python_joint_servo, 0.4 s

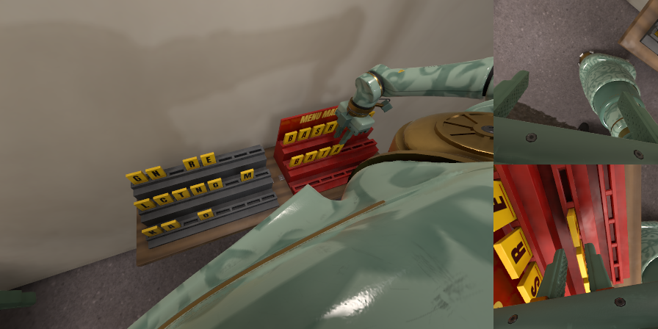R joints 75 106 -102 105 -113 71 -91, 235 -583 973, 0 0 -100, -95 33 0, 23. L joints 113 79 -119 135 115 -97 84, 311 328 1070, 0 0 -100, 0 -100 0, 110. Torso joints 432. Base. Head -38 56. Camera 93 -44 1457, 44 -34 -83, -61 -79 0
right.servo_j([1.310, 1.843, -1.773, 1.827, -1.966, 1.244, -1.593])
right.gripper.move(0.023)
left.servo_j([1.977, 1.385, -2.081, 2.352, 2.005, -1.685, 1.471])
left.gripper.move(0.110)
torso.move(0.432)
base.move(0.000, 0.000, 0.000)
head.move(-0.662, 0.976)

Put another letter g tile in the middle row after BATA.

right.servo_j([1.284, 1.733, -1.655, 2.038, -2.109, 1.388, -1.304])
